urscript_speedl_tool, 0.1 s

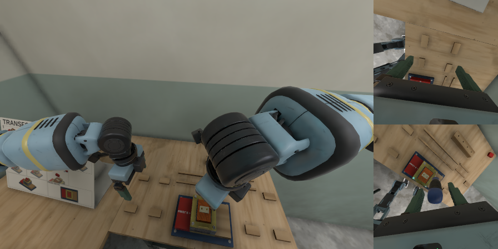R 79 329 163, 8 97 24, 71 -23 67, 60. L -175 432 244, -1 100 0, 15 0 99, 106. Head 0 38. Camera 564, 0 62 79, 100 0 0

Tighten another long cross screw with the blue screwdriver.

speedl(in_tool([-0.003, 0.002, -0.001, 0.00, 0.00, 0.00]), a=5) # right
rq_move(209) # right
speedl(in_tool([0.000, 0.000, 0.000, 0.00, 0.00, 0.00]), a=5) # left
rq_move(9) # left
set_head([0.00, 0.00])
